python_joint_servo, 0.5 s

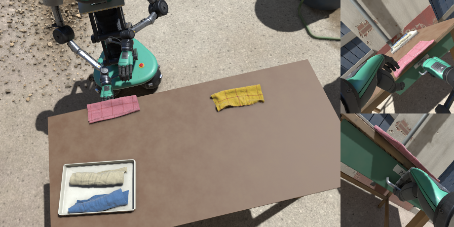R joints 35 10 -54 62 -64 -40 102, 653 -47 701, 67 -1 -74, 74 1 67, 0, tips 15 40 123, 17 51 125, 4 50 125, -13 55 121, -29 53 110. L joints 26 27 -34 115 5 -55 32, 566 66 869, 43 -13 -89, -86 25 -45, 44, tips 15 -17 125, 21 -76 125, 4 -76 125, -13 -77 121, -27 -78 109. Torso joints 229. Base. Camera 1448 234 2154, -42 2 -91, 20 98 -7
right.servo_j([0.619, 0.180, -0.943, 1.084, -1.119, -0.690, 1.786])
right.gripper.move(0.000)
right.move_thumb(0.015, 0.040, 0.123)
right.move_index(0.017, 0.051, 0.125)
right.move_middle(0.004, 0.050, 0.125)
right.move_ring(-0.013, 0.055, 0.121)
right.move_little(-0.029, 0.053, 0.110)
left.servo_j([0.461, 0.464, -0.596, 1.999, 0.079, -0.958, 0.551])
left.gripper.move(0.044)
left.move_thumb(0.015, -0.017, 0.125)
left.move_index(0.021, -0.076, 0.125)
left.move_middle(0.004, -0.076, 0.125)
left.move_ring(-0.013, -0.077, 0.121)
left.move_little(-0.027, -0.078, 0.109)
torso.move(0.229)
base.move(0.000, 0.000, 0.000)

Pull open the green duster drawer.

right.servo_j([0.529, 0.237, -0.942, 1.237, -1.118, -0.744, 1.749])
right.move_thumb(0.018, 0.065, 0.111)
right.move_index(0.019, 0.037, 0.118)
right.move_middle(0.005, 0.045, 0.121)
right.move_ring(-0.012, 0.052, 0.120)
right.move_little(-0.027, 0.049, 0.109)
left.servo_j([0.459, 0.465, -0.596, 2.003, 0.076, -0.960, 0.552])
